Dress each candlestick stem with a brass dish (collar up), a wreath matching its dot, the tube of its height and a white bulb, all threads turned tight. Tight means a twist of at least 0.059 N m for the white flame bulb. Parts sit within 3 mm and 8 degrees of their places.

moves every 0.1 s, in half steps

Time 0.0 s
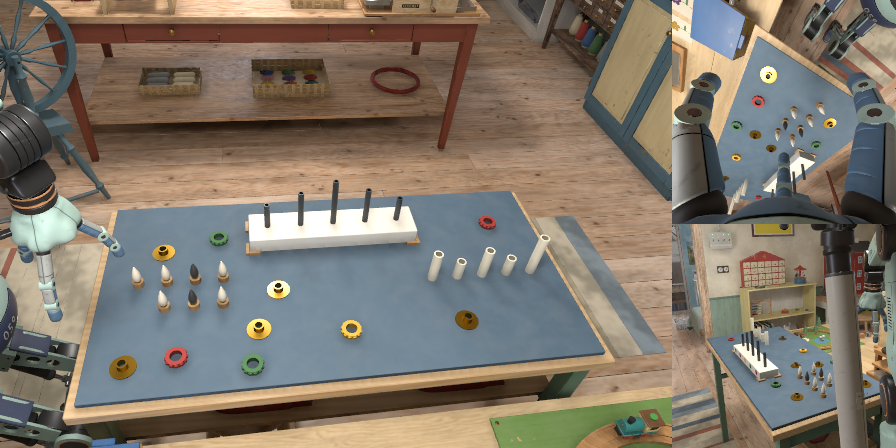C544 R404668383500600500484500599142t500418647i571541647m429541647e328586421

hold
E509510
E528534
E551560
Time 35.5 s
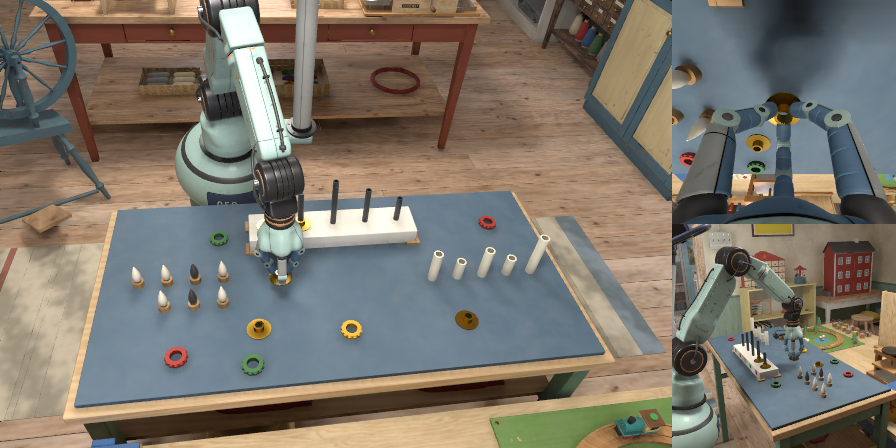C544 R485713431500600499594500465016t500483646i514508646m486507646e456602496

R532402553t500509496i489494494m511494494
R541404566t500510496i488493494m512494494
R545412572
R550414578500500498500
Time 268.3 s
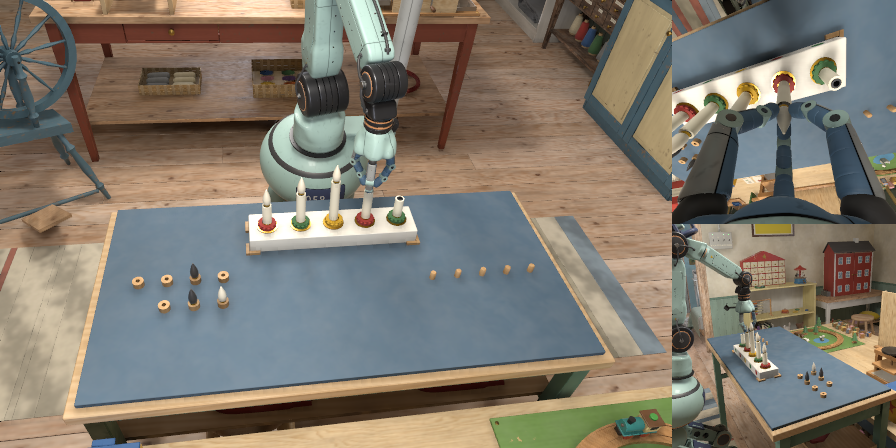C544 R531689477500600500573500431013t500485646i513507646m488507646e501586548

R502500500500612500500m512493493
R502500500500612498500
R502500500500608498500
R502500500500610498500
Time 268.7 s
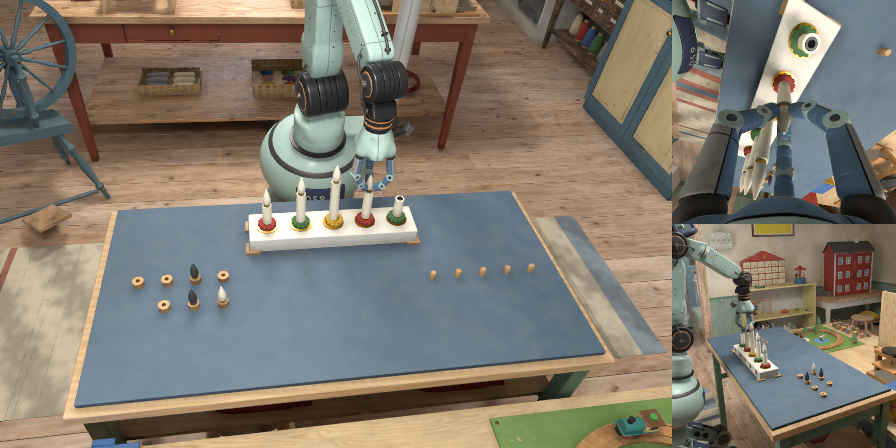C544 R531689477500600500497500400013t500486646i513507646m488507646e501586548

R502500500500604500500
R502500500500578500500
R502500498500552500500
R502500498500540500500
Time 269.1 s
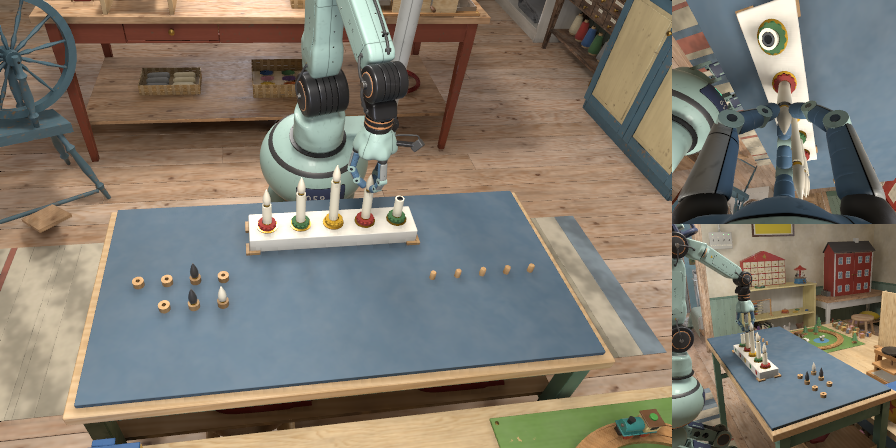C544 R531689477499600500440500420013t500486646i513508646m488507647e501586548

R502500498500536500500
R500500498498536498500
R500500500498536498500
R502500500500536500500
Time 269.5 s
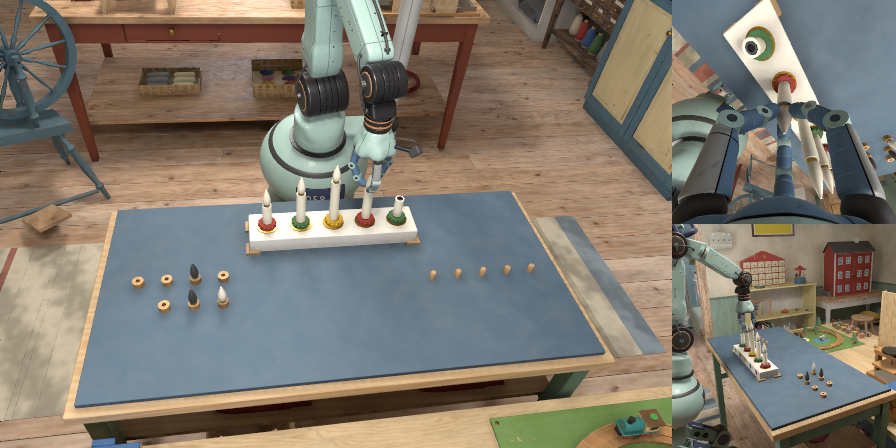C544 R531689477500600500422500437013t500486646i513508646m488507647e501586548

R502500498500536500500t500507497i490494495m511493494
R500498498500536500500t500506497i492495496m509493495
R500498498500534500500t500507497i490494495m510493494
R502500498500534500500t500508496i489494494m511492493
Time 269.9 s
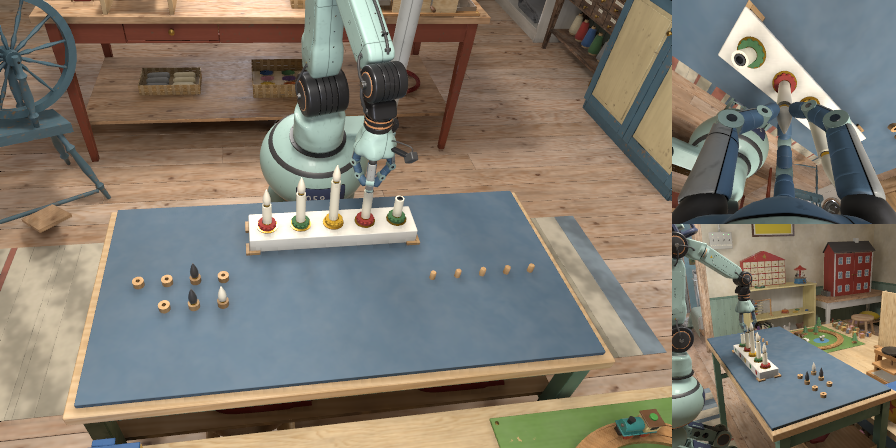C544 R531689477500600500407500464013t500486647i513507646m488508647e501586548

R502500500500536500500t500507497i490495495m510493495
R500500498500536500500t500508496i489494494m511492493
R500500498498536500500t500509496i487494493m511490493
R500500498498536500500
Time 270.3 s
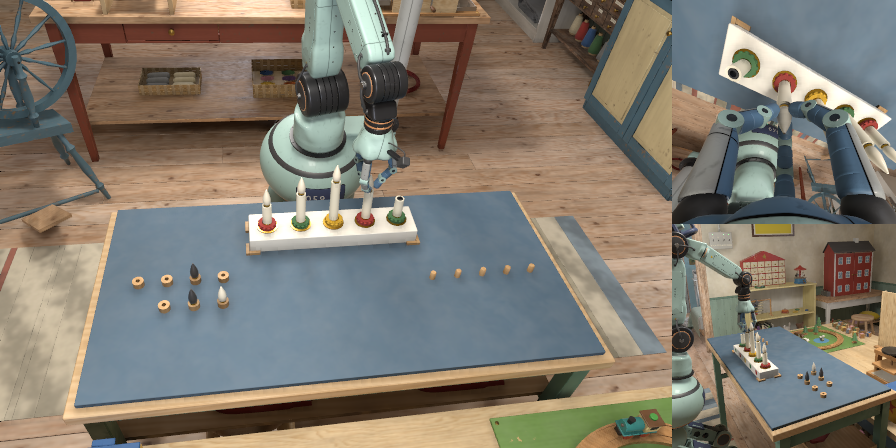C544 R531689478500600500400500491013t500486646i514507646m489508646e501586548

R500498498500534500500
R502498498500528500500i487495493
R502500498500518500500
R500500498500512500500
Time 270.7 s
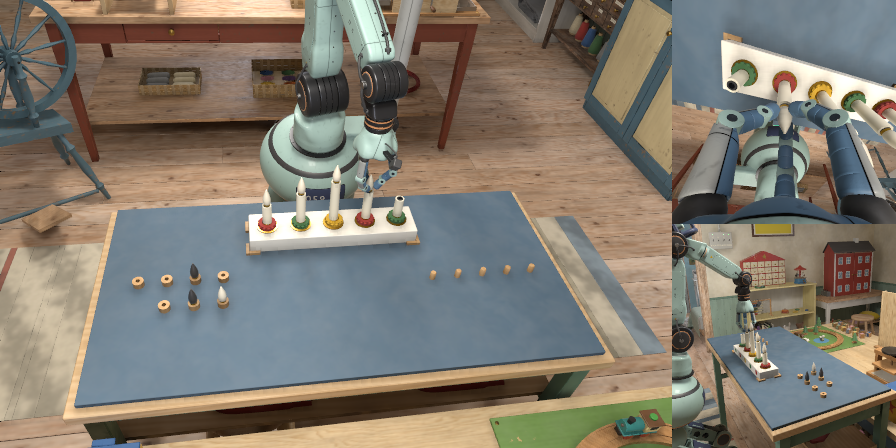C544 R532689478500600500401500511013t500486646i514506646m489509646e501586548

R500498498500512500500i486496493m509488493
R500498498500512500500
R500500498500512500500
R500500498500512500500
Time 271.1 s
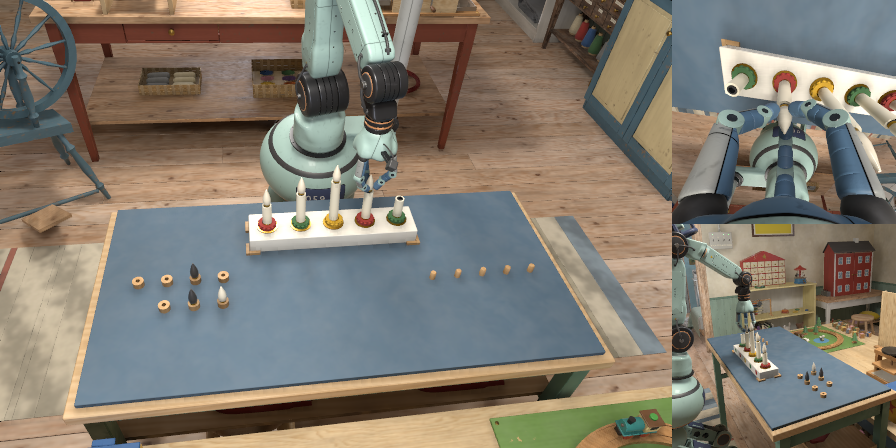C544 R531689478500600500402500521013t500486646i514506646m489509646e501586548

R500500500500498500500i485497493m509487493
hold
hold
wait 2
Rt500507497i488497495m508492495
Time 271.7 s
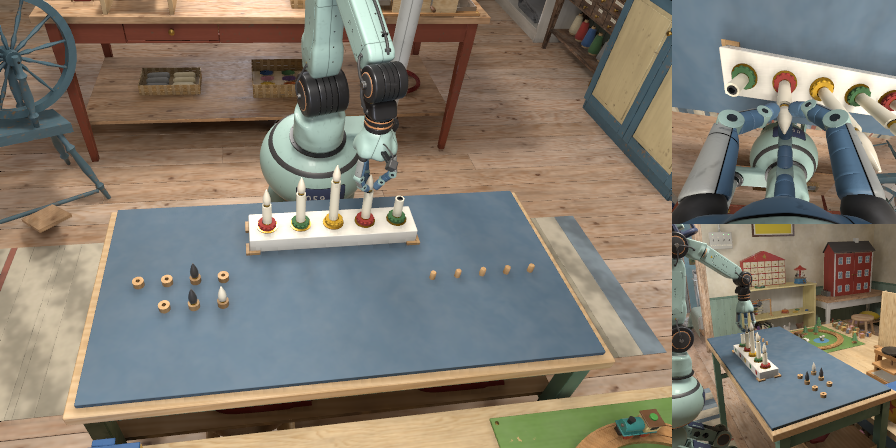C544 R531689478500600500402500520013t500486646i514507646m489508646e501586548

Rt500503499i495499498m503496498
Rt500499500i501500500m499500500
Rt500497500i502502500m497501500
Rt500495500i504503500m496502500
Rt500493500i505504500m493502500
Rt500495500i503503500
